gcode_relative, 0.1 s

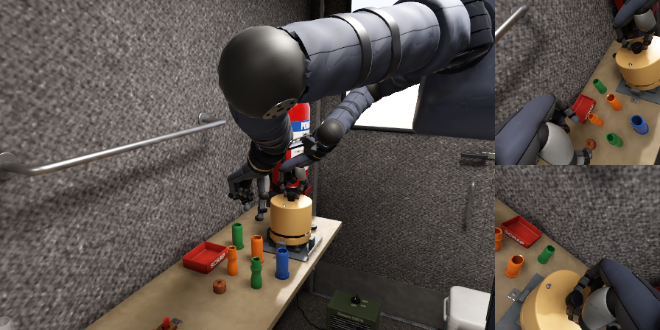R 463 -32 928, 1 0 -100, 99 11 1, 11, tips 15 29 124, 15 65 125, 6 45 62, -10 43 56, -22 42 50. L 423 223 977, 0 0 -100, -92 39 0, 29, tips 15 -17 124, 15 -77 125, 6 -44 74, -10 -40 66, -21 -39 60. Base. Camera -20 852 1305, 57 -78 -27, -81 -58 -2

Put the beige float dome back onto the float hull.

T1 G91 G1 X0.1 Y0.0 Z-2.5 A0.0 B0.0 C0.0 S0.0
T2 G91 G1 X0.0 Y0.0 Z0.0 A0.0 B0.0 C0.0 S28.9
